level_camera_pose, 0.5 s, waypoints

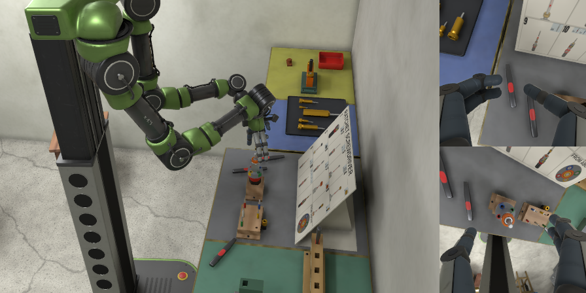R 110 1162 1442, 5 98 -20, 29 -21 -93, 123, tips 0 -72 146, 12 68 148, -12 68 147. L 168 1240 1635, 57 82 -2, -4 0 -100, 32, tips 0 25 130, 12 -24 131, -12 -24 131. Base. Camera 2223, -1 62 78, 100 2 0
R528790611505598480529479407123t500500500i500500500m500500500 L542810659557582498496500400032t500500500i500500500m500500500 B500500500

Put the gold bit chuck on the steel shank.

R528787607509598484528482406110t500509499i500493499m500493499 Lt500499500 B500501500
